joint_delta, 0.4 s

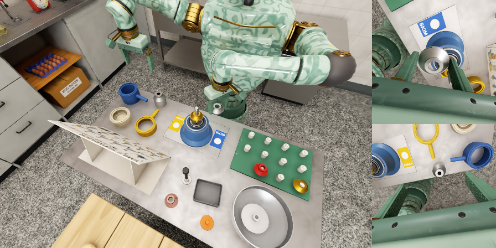R joints 154 60 -127 108 155 -115 79, 440 -332 324, -1 1 -100, 0 -100 -1, 110. L joints 116 17 -96 100 -108 104 -76, 450 22 223, -1 0 -100, 81 -59 -1, 57. Torso joints 261. Base. Camera 901 115 758, -50 -27 -82, -42 90 -4

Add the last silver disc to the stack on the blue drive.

R500500500500500500500500 L493356500341508498486490
